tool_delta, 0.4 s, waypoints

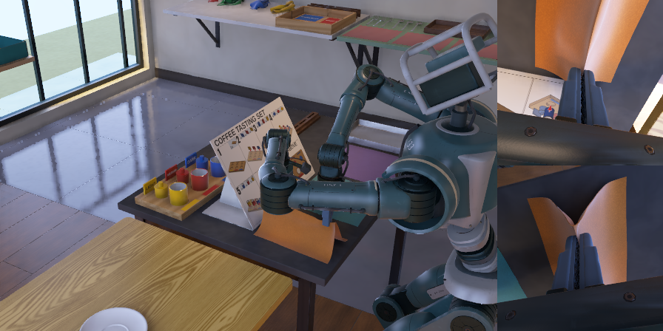R 220 917 1388, 0 100 1, -52 1 -85, 2. L 81 916 1482, 0 100 -1, -53 -1 -85, 2. Base. Camera 1007, 0 47 88, 100 0 0

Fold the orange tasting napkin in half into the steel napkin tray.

R501499457500500500503 L500500457500501500503 B500500500
